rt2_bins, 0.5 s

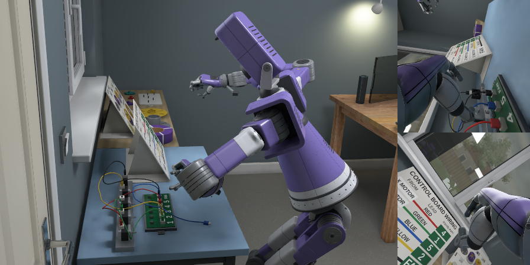R 468 -424 335, 71 -7 -70, 65 44 62, 14, tips 17 27 106, 17 67 108, 7 43 74, -10 40 66. L 435 53 110, 81 -2 -58, -24 90 -36, 42, tips 15 -7 121, 15 -84 119, 6 -43 74, -10 -40 66. Base. Camera 0 1576 843, 20 -92 -32, -97 -22 3

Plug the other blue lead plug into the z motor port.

0 128 128 128 128 128 128 218 128 128 128 128 128 128 128 128 128 128 128 128 108 133 124 96 173 80 213 130 115 120 130 138 124 128 128 128 128 128 128 128 128 128
